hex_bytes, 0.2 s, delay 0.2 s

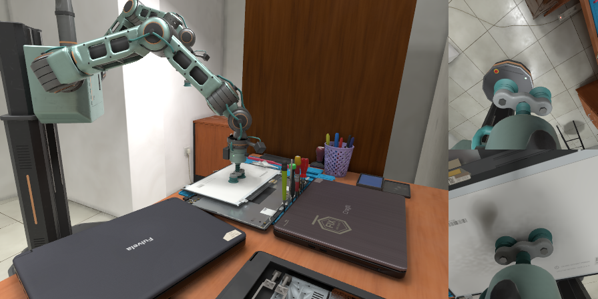R 49 319 804, 0 100 0, -54 0 -84, 0. L -155 55 1189, 0 100 0, 22 0 -98, 40. Camera 335, 1 27 96, 100 -2 0

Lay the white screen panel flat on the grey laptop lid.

80080C79A800800800FFF800800800800800800000
